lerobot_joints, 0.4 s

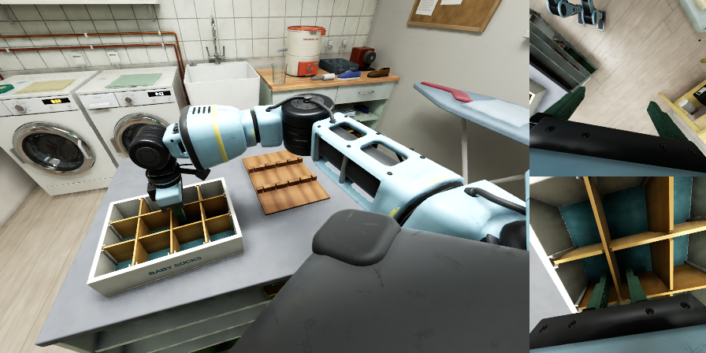R joints 119 28 -97 82 91 -83 -10, 581 -154 43, 0 0 -100, -90 44 0, 29. L joints 28 115 26 119 124 -97 37, 356 385 291, 0 0 -100, 0 100 0, 110. Torso joints 379. Base. Head -46 41. Camera 183 -61 470, 52 -55 -65, -72 -69 0
{"right_j1.pos": 119.3, "right_j2.pos": 28.0, "right_j3.pos": -97.2, "right_j4.pos": 81.9, "right_j5.pos": 91.2, "right_j6.pos": -83.2, "right_j7.pos": -10.1, "right_grip.pos": 26, "left_j1.pos": 27.7, "left_j2.pos": 115.4, "left_j3.pos": 26.1, "left_j4.pos": 118.6, "left_j5.pos": 124.1, "left_j6.pos": -97.2, "left_j7.pos": 37.0, "left_grip.pos": 100, "t1.pos": 379.3, "forward.pos": 0.0, "left.pos": 0.0, "turn_left.pos": 0.0, "pan.pos": -46.1, "tilt.pos": 40.9}

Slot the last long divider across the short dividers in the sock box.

{"right_j1.pos": 122.8, "right_j2.pos": 28.3, "right_j3.pos": -94.6, "right_j4.pos": 82.2, "right_j5.pos": 93.6, "right_j6.pos": -87.8, "right_j7.pos": -10.2, "right_grip.pos": 26, "left_j1.pos": 27.7, "left_j2.pos": 115.4, "left_j3.pos": 26.0, "left_j4.pos": 118.6, "left_j5.pos": 124.1, "left_j6.pos": -97.2, "left_j7.pos": 37.0, "left_grip.pos": 100, "t1.pos": 379.4, "forward.pos": -0.1, "left.pos": 0.0, "turn_left.pos": 0.0, "pan.pos": -46.1, "tilt.pos": 40.9}
